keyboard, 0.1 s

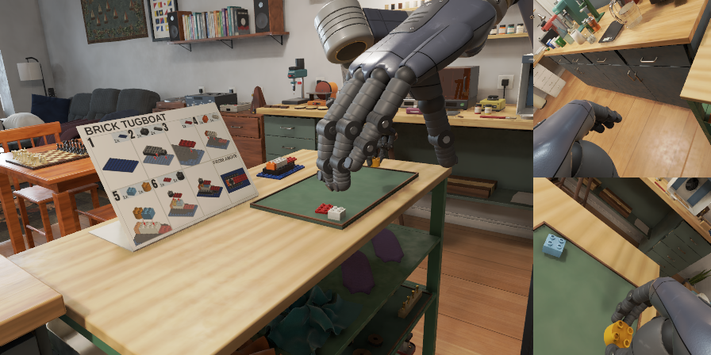R 292 314 1170, 0 100 0, 68 0 74, 25, tips 15 26 124, 24 64 126, 6 67 125, -10 42 57, -22 41 52. L 105 101 361, 0 100 0, 97 0 26, 96, tips 15 12 123, 21 -106 124, 4 -106 125, -13 -107 122, -28 -104 102. Base. Camera 396, -2 29 96, 100 6 0

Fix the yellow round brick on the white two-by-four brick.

R> a11 r5 w7 q3 x15
